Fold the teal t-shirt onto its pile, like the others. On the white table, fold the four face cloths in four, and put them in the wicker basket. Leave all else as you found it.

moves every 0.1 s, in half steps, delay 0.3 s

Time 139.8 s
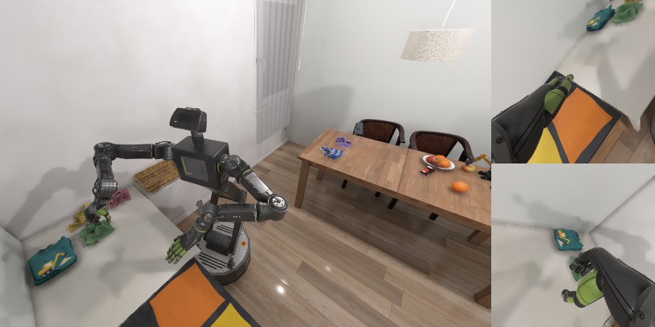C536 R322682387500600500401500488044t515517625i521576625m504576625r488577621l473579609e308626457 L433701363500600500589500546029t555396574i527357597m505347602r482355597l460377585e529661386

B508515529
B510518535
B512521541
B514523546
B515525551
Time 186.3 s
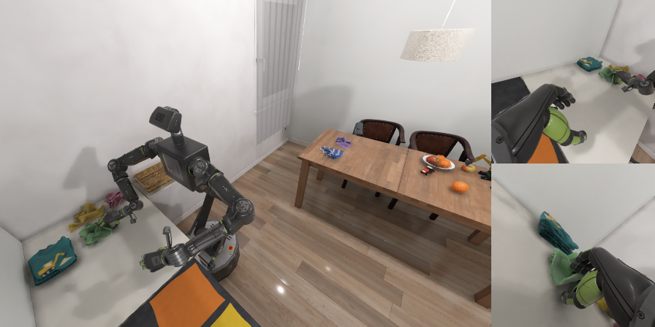C536 R275746424443581485433443452051t515514625i521580625m504580625r488581621l472582609e284674493 L393702359468571563589500546062t515491625i521414625m504414625r487414621l474416611e494656378

Rt500505500m500495500r500496500l500496500
R502500504i500499500m500499500r500497500l500497500
R504502505t500509499i500495500m500497500r500496500l500496500
R504502505t501518496i500491498m500495499r500496500
R504500505t502521495i500488498m500493499r500497500l500497500
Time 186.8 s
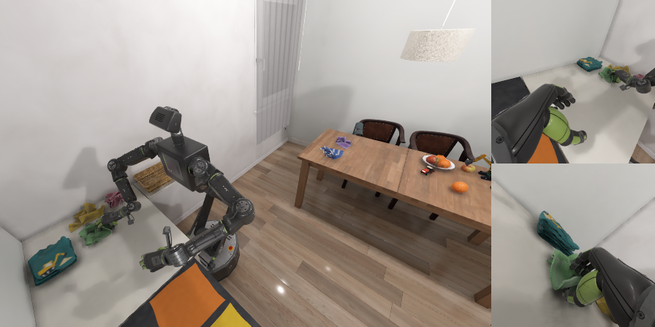C536 R273746423443581485433443452041t515520624i521576625m504576625r488575621l472577609e284674493 L393702359468571563589500546062t515491625i521414625m504414625r487414621l474416611e494656378

R506500506t501516496i500490498m500492499r500496500l500496500
R505502507t501510497i500493499m500494499r500495500l500495500
R503502506i500494499m500494499r500494500l500494500
R504502505t500504499i500495499m500495499r500494500l500495500
R506502506t500503500l500496500
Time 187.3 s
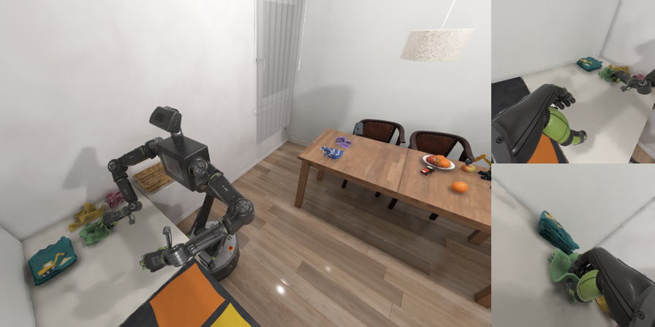C536 R274747424443581485433443452010t517541620i521563623m504569624r488569621l472571609e284675493 L393702359468571563589500546062t515491625i521414625m504414625r487414621l474416611e494656378

R506500506t500504499i500496499m500497500r500497500l500497500
R504500505t500505499i499495499m500498500r500498500l500497500
R504500505i499494499m500497500r500498500
R504502505t500506498i500493499r500497500l500498500
R504500505m500497500l501498500
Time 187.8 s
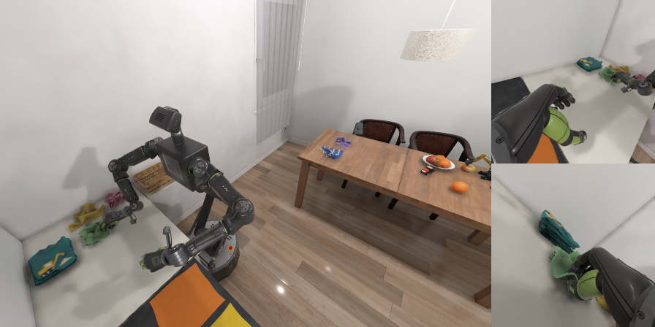C536 R275748425443581485433443452002t517544619i521560623m504562623r488562621l472564609e284675493 L393702359468571563589500546062t515491625i521414625m504414625r487414621l474416611e494656378

Rt500507497i500492498r500497500l501497500
Rt500508497m500497500
Rt500509497i499492498r500498500l500498500
hold
Rt500510496i500491497m500497499r500498500l500498500
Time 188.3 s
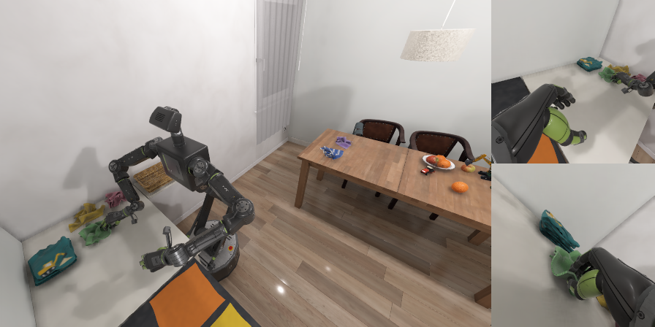C536 R276748425443581485433443452000t517544620i521559624m504559624r488558621l473560609e284676493 L393702359468571563589500546062t515491625i521414625m504414625r487414621l474416611e494656378

Ri500490497
Rm501496499
Rr500499500
Rt500511496l500499500
Ri499490497r500499500
hold
Rt500512495i499489496m500496498r500499500l500499500
Rr500499500
R499496502m500495498
R499484502498498499500
R498470499498496499500e490476506
R495452497497494498500
R494440494497494498500
R494434494497494498500
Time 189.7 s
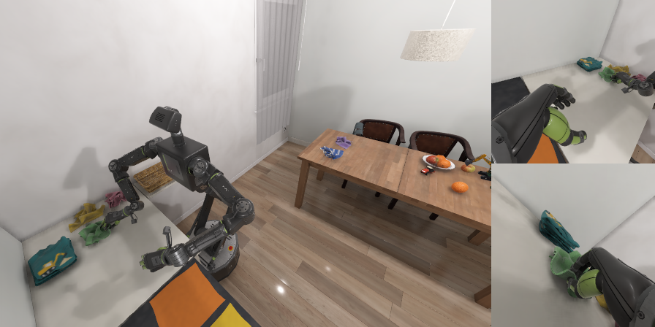C536 R276747425443581484433443452000t517544621i520559625m504558624r488554621l473556609e284675494 L393702359468571563589500546062t515491625i521414625m504414625r487414621l474416611e494656378

R498434492495492497500e486458524
R499434490495490497500e488458525
R502434489496488495500i500488496e490460529
R502434489496488495500e492462530
R502434489493488496500e494464531 L501498503
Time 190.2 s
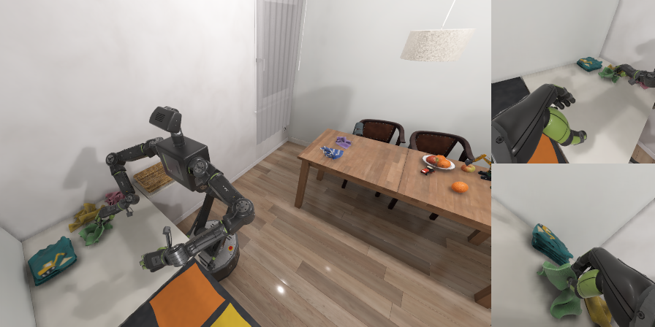C536 R275732423446581478435443450000t517544621i520559625m504558624r488554621l473556609e280665499 L393702360468571563589500546062t515491625i521414625m504414625r487414621l474416611e494656378

R502434489493488496500r500499500l500499500e495466532
R503434488495486497500t500513495e497468533
R503434488496486495500e499466530
R502434489494488494500
R502434489493488496500
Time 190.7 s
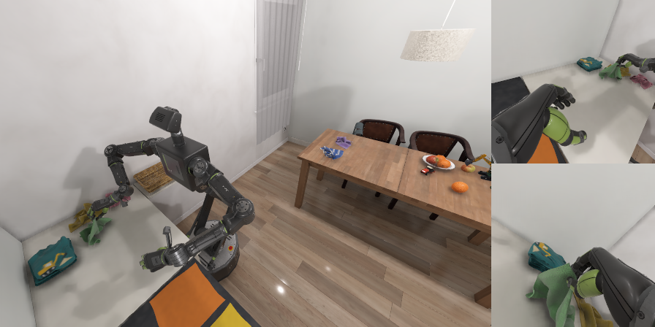C536 R275715419452582469439443445000t517544622i521559625m504557624r488554621l473556609e278655507 L393702360468571563589500546062t515491625i521414625m504414625r487414621l474416611e494656378

R503434488495488497500
R505434487495488497500
R511436485496488500500e502472513
R513436485495488501500
R516438484496490502500
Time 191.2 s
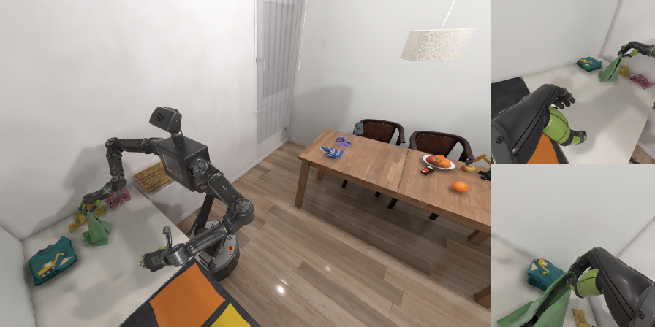C536 R276698415459582460443443441000t517544622i521560626m504557624r488553621l473555609e278648516 L393702360468571563589500546062t515491625i521414625m504414625r487414621l474416611e494656378

R516440484497490501500
R519436483497488501500
R516436484496490502500
R516438484496490502500e503472495
R517436482496490502500
